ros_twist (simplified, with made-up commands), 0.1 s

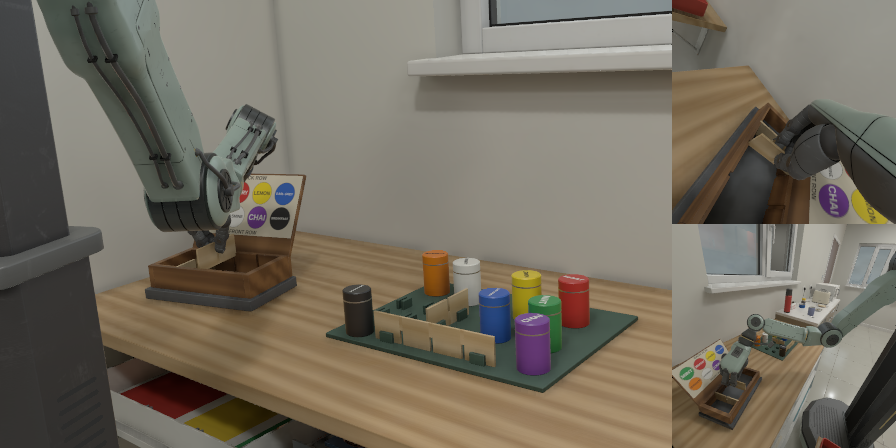R 681 306 898, 21 4 -98, 10 99 7, 0, tips 19 47 148, 31 64 149, 8 65 149, -14 52 67. Base. Camera -542 -577 1274, 87 44 -23, 43 -90 -8

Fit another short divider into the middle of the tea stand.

twist: {linear: {x: 0.000, y: 0.000, z: -0.026}, angular: {x: 0.00, y: 0.00, z: 0.00}}
gripper: {position: 0.000}
thumb: {thumb_x: 0.000, thumb_y: 0.000, thumb_z: 0.000}
index: {index_x: 0.000, index_y: 0.000, index_z: 0.000}
middle: {middle_x: 0.000, middle_y: 0.000, middle_z: 0.000}
ring: {ring_x: 0.000, ring_y: 0.000, ring_z: 0.000}
cmd_vel: {linear: {x: 0.000, y: 0.000}, angular: {z: 0.00}}
